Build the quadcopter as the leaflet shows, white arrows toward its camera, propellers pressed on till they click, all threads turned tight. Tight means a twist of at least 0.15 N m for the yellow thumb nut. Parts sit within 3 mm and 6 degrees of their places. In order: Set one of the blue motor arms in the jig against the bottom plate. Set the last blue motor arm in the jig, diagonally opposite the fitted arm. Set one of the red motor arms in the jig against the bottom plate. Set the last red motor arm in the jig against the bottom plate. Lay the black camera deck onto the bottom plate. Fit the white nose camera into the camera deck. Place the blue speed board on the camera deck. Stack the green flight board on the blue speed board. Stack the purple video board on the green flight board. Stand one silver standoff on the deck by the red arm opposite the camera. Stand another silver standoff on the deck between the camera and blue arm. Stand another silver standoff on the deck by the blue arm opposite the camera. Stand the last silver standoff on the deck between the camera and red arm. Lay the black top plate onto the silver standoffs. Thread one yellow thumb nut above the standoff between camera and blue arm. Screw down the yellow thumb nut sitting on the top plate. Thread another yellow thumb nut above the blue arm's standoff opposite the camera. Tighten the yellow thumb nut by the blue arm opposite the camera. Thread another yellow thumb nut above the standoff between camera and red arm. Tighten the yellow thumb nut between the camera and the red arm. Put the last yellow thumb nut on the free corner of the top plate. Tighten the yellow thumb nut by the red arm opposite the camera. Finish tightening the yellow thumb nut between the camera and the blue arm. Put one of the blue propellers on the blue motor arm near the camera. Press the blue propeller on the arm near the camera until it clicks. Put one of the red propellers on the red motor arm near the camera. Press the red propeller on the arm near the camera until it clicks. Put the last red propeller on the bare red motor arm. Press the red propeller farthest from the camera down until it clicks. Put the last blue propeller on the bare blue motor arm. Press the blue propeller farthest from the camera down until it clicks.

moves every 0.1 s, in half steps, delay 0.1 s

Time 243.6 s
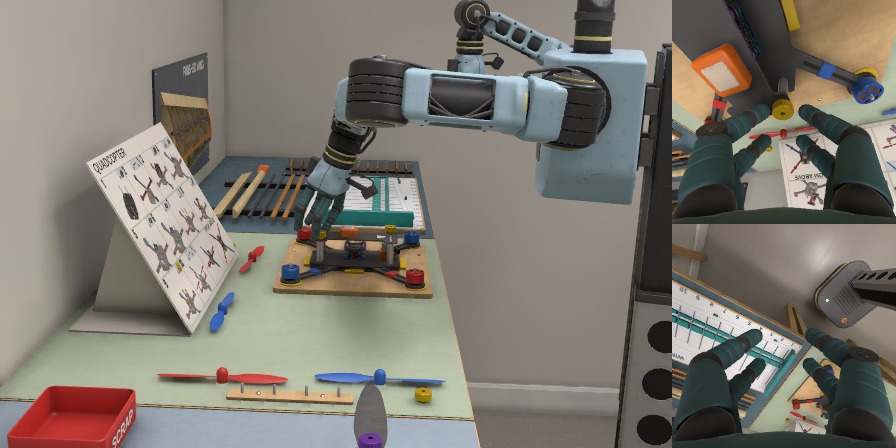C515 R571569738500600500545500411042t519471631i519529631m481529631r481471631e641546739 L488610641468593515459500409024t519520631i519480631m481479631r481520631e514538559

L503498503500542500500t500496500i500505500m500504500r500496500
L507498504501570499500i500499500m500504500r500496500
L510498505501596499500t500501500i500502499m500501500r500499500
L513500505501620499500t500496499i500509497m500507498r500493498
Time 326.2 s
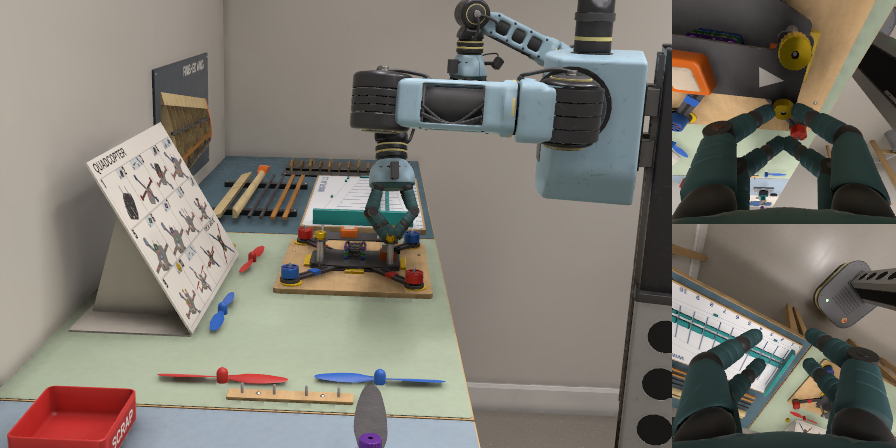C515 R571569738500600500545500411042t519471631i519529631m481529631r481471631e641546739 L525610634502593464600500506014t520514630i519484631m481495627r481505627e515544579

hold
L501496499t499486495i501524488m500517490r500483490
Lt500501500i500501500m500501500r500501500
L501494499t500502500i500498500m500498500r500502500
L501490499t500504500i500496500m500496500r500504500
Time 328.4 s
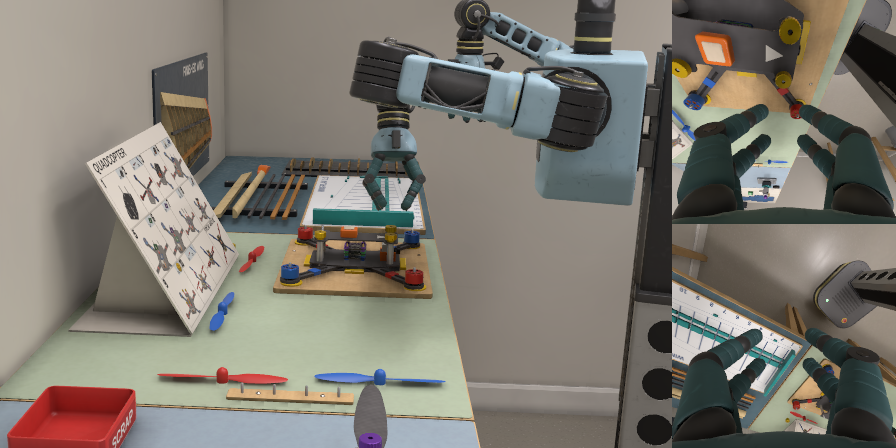C515 R571569738500600500545500411042t519471631i519529631m481529631r481471631e641546739 L525596634502593464600500505030t518523631i519477631m481478631r481523631e516533578

hold
B501499499
B507494490
B518485473
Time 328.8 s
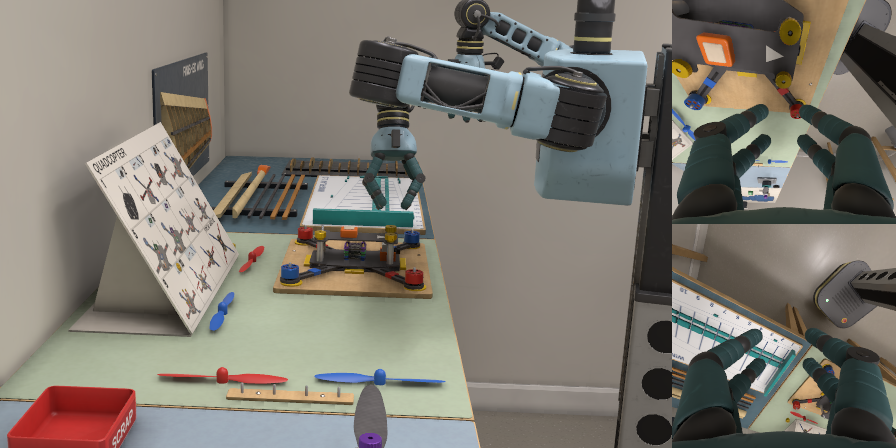C515 R572568739500600500544501410042t519471631i519529631m481529631r481471631e641546740 L525595635501594465600500504030t518523631i519477631m481478631r481523631e515533580

B530475455
B538468443
B541466439
B538468444
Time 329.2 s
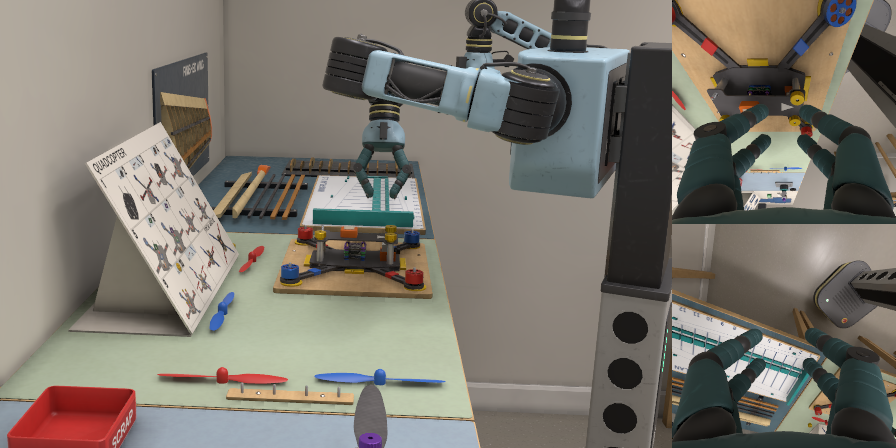C515 R581569762500600500530500405042t519471631i519529631m481529631r481471631e651546751 L519596667496593464599500489030t518523631i519477631m481478631r481523631e502534613

B530475455
B518485472
hold
hold
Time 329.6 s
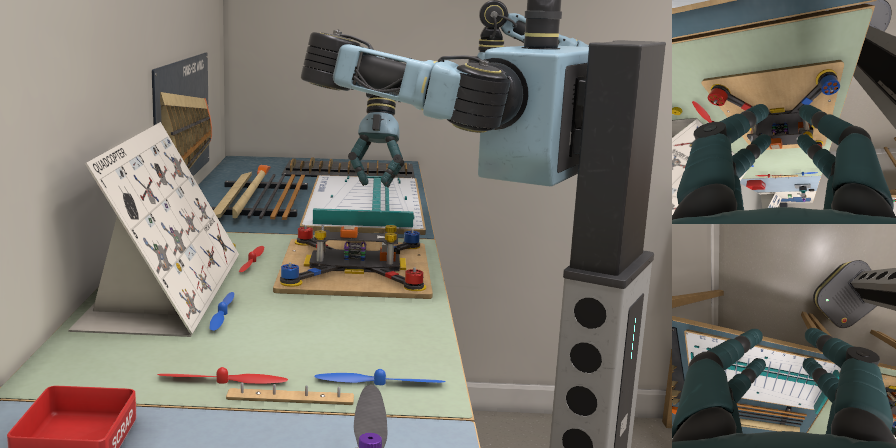C515 R590569775500600500521500402042t519471631i519529631m481529631r481471631e658546757 L519596686493593465598500480030t518523631i519477631m481478631r481523631e495533632

hold
hold
hold
hold
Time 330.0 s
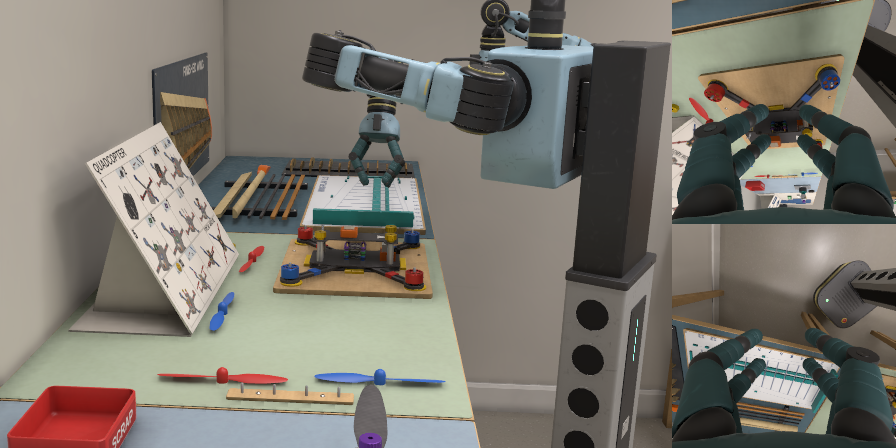C515 R589569773500600500522500402042t519471631i519529631m481529631r481471631e657546757 L518595684493593465598500480030t518523631i519477631m481478631r481523631e496533632

hold
hold
hold
hold
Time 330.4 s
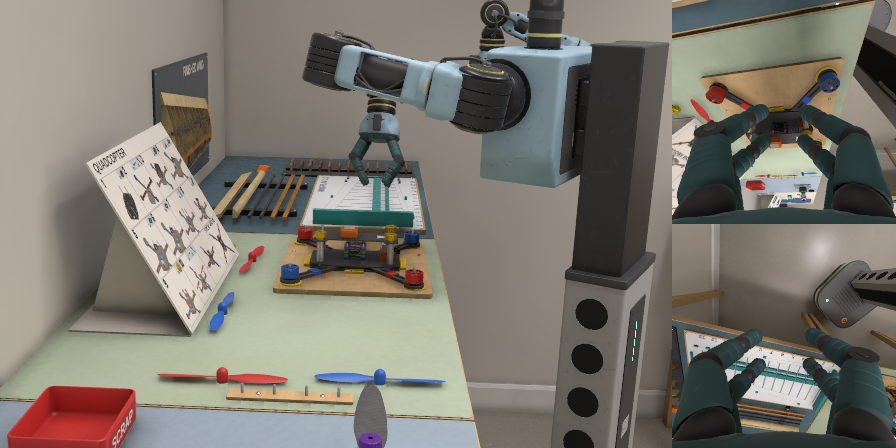C515 R590568773500600500521500402042t519471631i519529631m481529631r481471631e657546757 L519595684493593465598500480030t518523631i519477631m481478631r481523631e496533632

hold
L489502497500486500500t500499500i500502500m500501500r500498500
L476506495503470500500t500496499i500506499m500505499r500494499
L455510490506446500500t500499500i500501500m500499500r500499500
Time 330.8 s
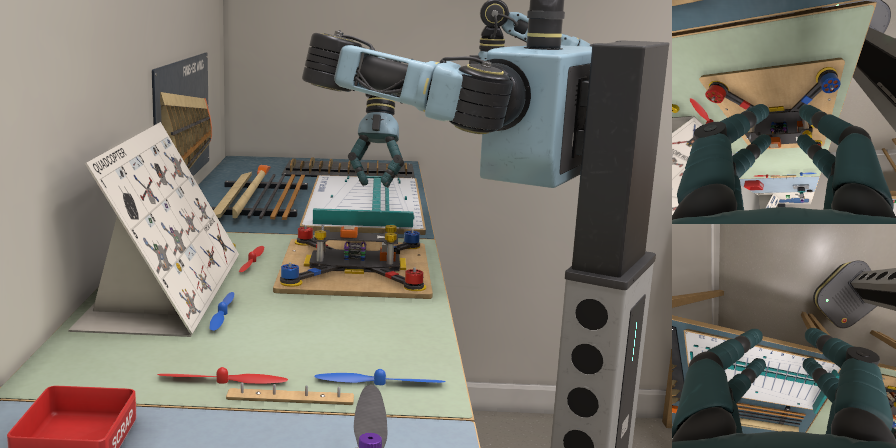C515 R590569774500600500521500402042t519471631i519529631m481529631r481471631e657546757 L516596684496594465599500490025t518521631i519479631m481480630r481520631e495534631

L440514488506426500500m500500501
L423520485507404502500
L413524483507390502500i500499500
L406524482507382504500
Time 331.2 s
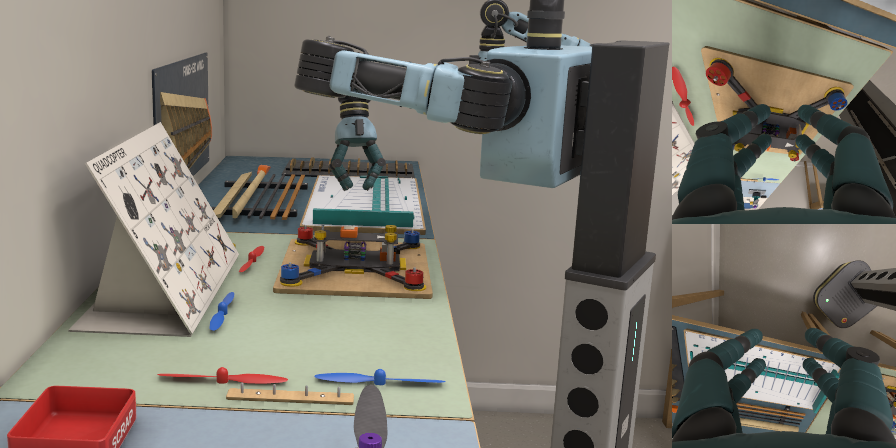C515 R589569773500600500522500402042t519471631i519529631m481529631r481471631e657546757 L506599683511595470594500535027t518522631i519478631m481478631r481521631e492537623

L403524482505380506500
L403524482505378509500
L404524483505378509500e488506443
L406526482504378510500
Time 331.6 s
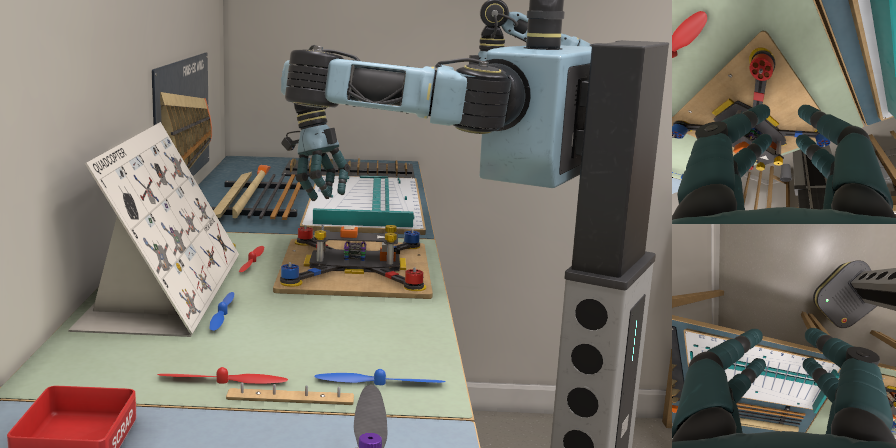C515 R589569773500600500522500402042t519471631i519529631m481529631r481471631e657546757 L490603681524596486549501587027t518522631i519478631m481478631r481522631e488540613

L406524482503378509500
L406524482501378510500
L404524483498378510500
L407526483498378510500
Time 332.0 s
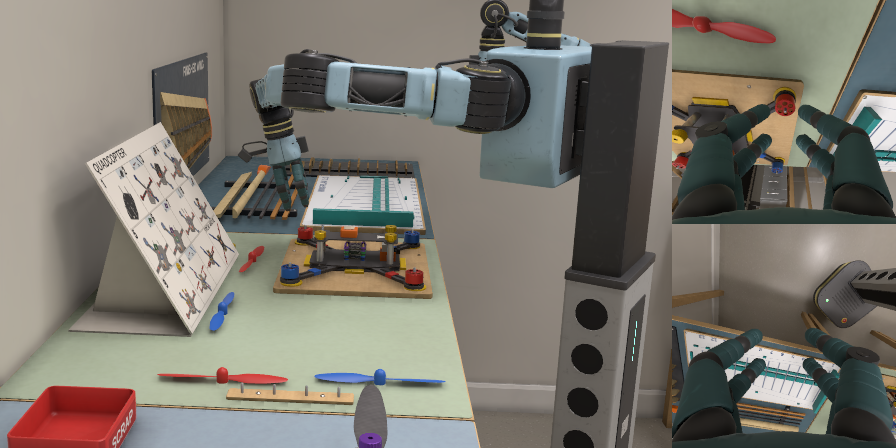C515 R589569773500600500522500402042t519471631i519529631m481529631r481471631e657546757 L474607679523597504480501598027t518522631i519478631m481478631r481522631e487541605

L407526483495378510500
L407524483494378508500
L408524485494380508500
L413526486494386505500
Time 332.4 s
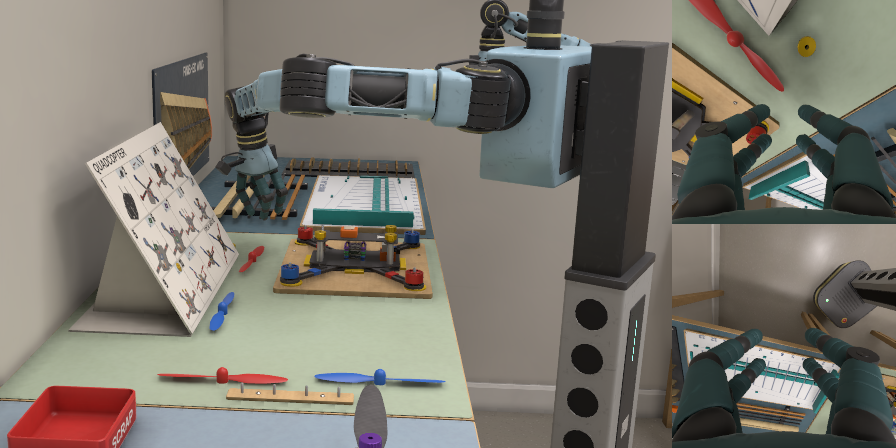C515 R589569773500600500521500402042t519471631i519529631m481529631r481471631e657546757 L458612677512598513421501562027t518522631i519478631m481478631r481522631e487542603

L423528488494396505500e502504520
L441530490496420504500
L462528495496448504500
L482520495497472503500
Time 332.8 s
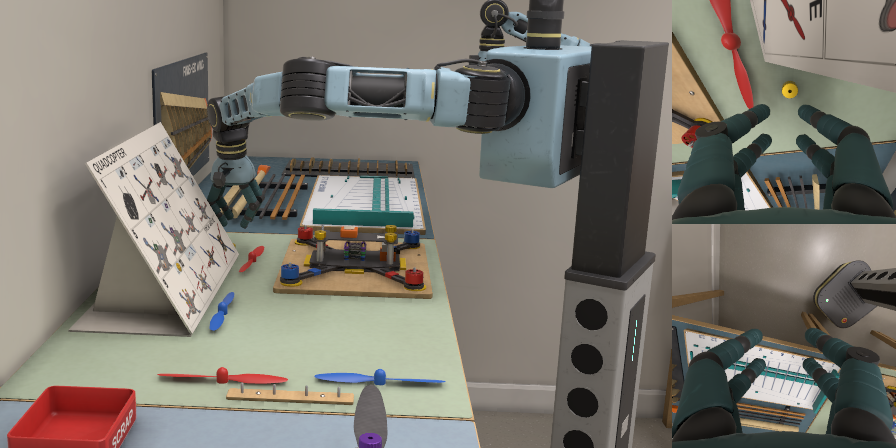C515 R589569773500600500522500402042t519471631i519529631m481529631r481471631e657546757 L446617675503599514401501516027t518522631i519478631m481478631r481522631e487543606

hold
hold
hold
hold
L501510499
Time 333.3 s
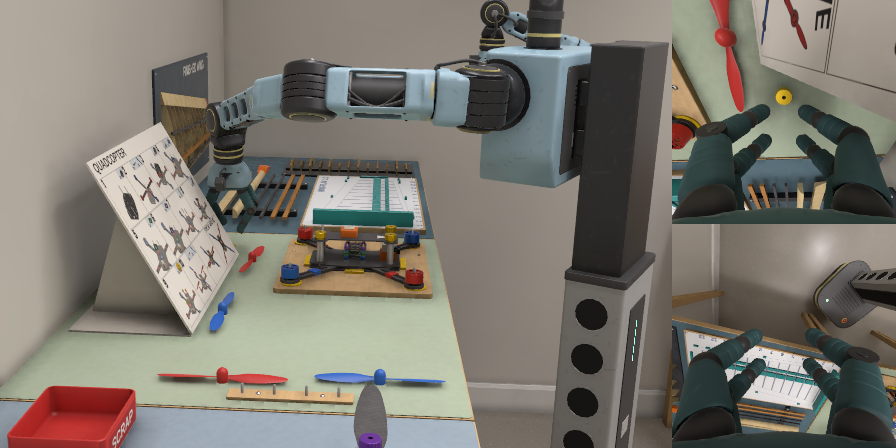C515 R589569773500600500521500402042t519471631i519529631m481529631r481471631e657546757 L446618675501599513401500511027t518522631i519478631m481478631r481522631e487544607

L503524500503502500500
L503536500
L501542499
L503538497500500500500
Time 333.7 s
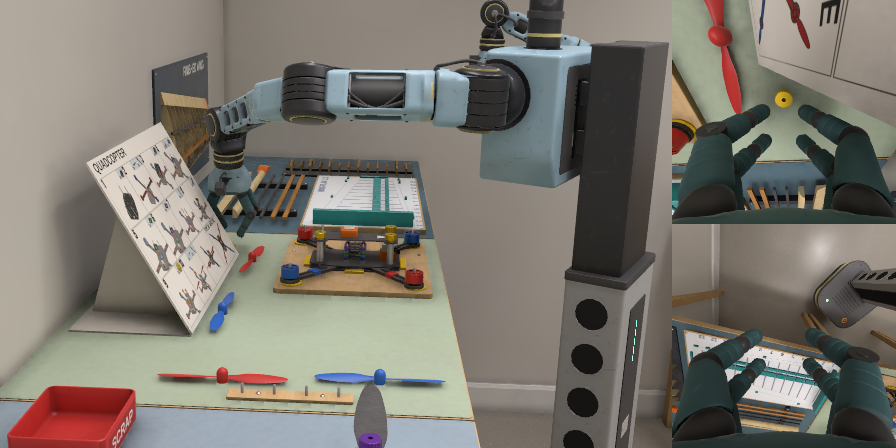C515 R589569773500600500521500402042t519471631i519529631m481529631r481471631e657546757 L446622675502599514401500512027t518522631i519478631m481478631r481522631e487546607

L503530497
hold
hold
L500502497
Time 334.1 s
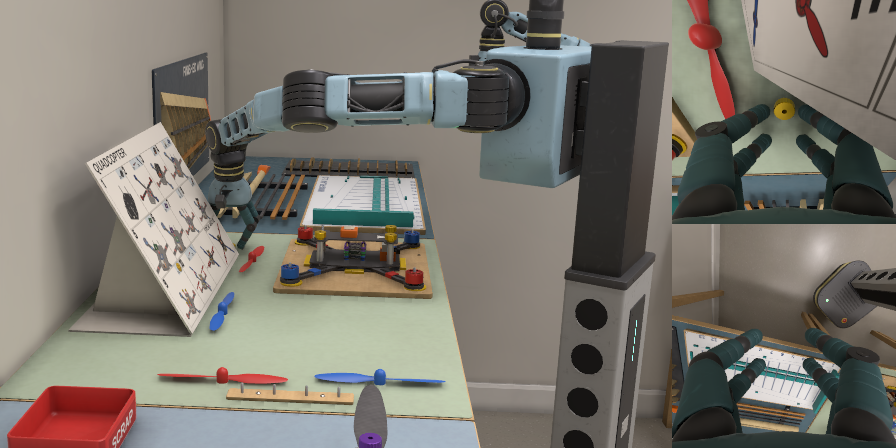C515 R589569773500600500522500402042t519471631i519529631m481529631r481471631e657546757 L446627675502599514401500511027t518522631i519478631m481478631r481522631e488548608

hold
hold
hold
Lt500495500i500504500m500506500r500495500
hold
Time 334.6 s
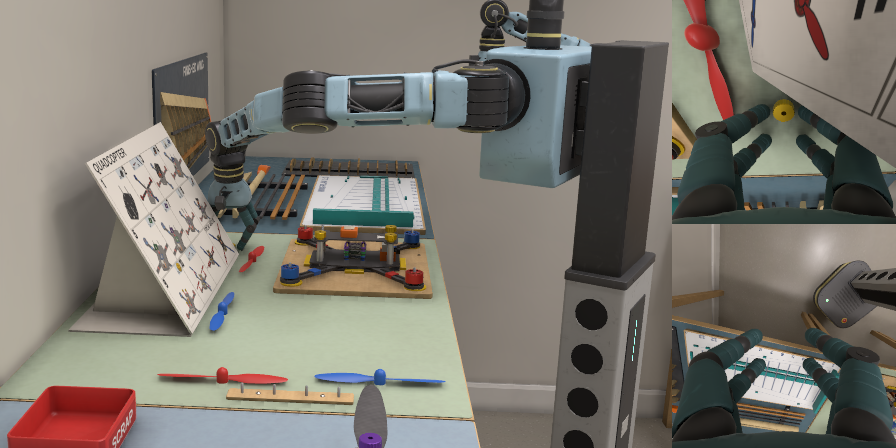C515 R589569773500600500521500402042t519471631i519529631m481529631r481471631e657546757 L446627675502599514401500511024t518520631i519480631m481481632r481520631e488548608

Lt500495500i500504500m500506500
Lt500495500i500504500m500505499r500495500
Lt500499500i500504500
Lt500496498i500506498m500507497r500494498
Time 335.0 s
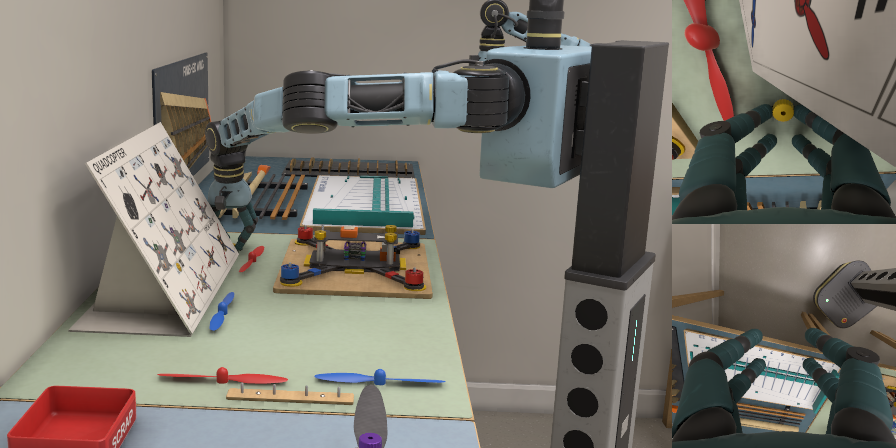C515 R589569773500600500522500402042t519471631i519529631m481529631r481471631e657546757 L446627675502599514401500511018t518516632i519482631m481486631r481515631e488548608

Lt500491496i500514495m500513495r500488495
Lt500487494i500519492m500518492r500483492
Lt500488495r500487493
Lt500488495i500520491r500490495
